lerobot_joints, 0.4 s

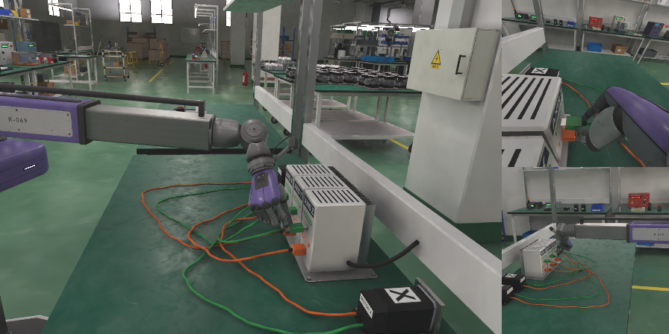R joints -12 88 276 -40 -72 120, 902 66 103, 49 7 -87, 2 -100 -8, 0, tips 16 34 122, 16 63 122, 7 34 78, -8 29 70, -17 31 62. Torso joints 611. Base. Camera 996 -693 499, -23 92 -32, 97 25 4
{"j1.pos": -12.3, "j2.pos": 87.6, "j3.pos": 275.8, "j4.pos": -40.0, "j5.pos": -72.2, "j6.pos": 119.5, "grip.pos": 0, "thumb_x.pos": 15.5, "thumb_y.pos": 34.4, "thumb_z.pos": 122.2, "index_x.pos": 15.9, "index_y.pos": 62.6, "index_z.pos": 122.3, "middle_x.pos": 6.6, "middle_y.pos": 33.7, "middle_z.pos": 77.8, "ring_x.pos": -8.4, "ring_y.pos": 29.4, "ring_z.pos": 69.6, "little_x.pos": -17.3, "little_y.pos": 30.9, "little_z.pos": 62.0, "t1.pos": 611.0, "forward.pos": 0.0, "left.pos": 0.0, "turn_left.pos": 0.0}

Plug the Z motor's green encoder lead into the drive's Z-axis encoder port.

{"j1.pos": -12.8, "j2.pos": 88.0, "j3.pos": 296.9, "j4.pos": -40.5, "j5.pos": -76.1, "j6.pos": 120.4, "grip.pos": 0, "thumb_x.pos": 15.4, "thumb_y.pos": 42.2, "thumb_z.pos": 119.9, "index_x.pos": 16.5, "index_y.pos": 54.5, "index_z.pos": 120.4, "middle_x.pos": 6.6, "middle_y.pos": 33.7, "middle_z.pos": 76.8, "ring_x.pos": -8.8, "ring_y.pos": 29.3, "ring_z.pos": 68.4, "little_x.pos": -16.2, "little_y.pos": 31.4, "little_z.pos": 63.0, "t1.pos": 611.1, "forward.pos": 0.0, "left.pos": 0.0, "turn_left.pos": 0.0}
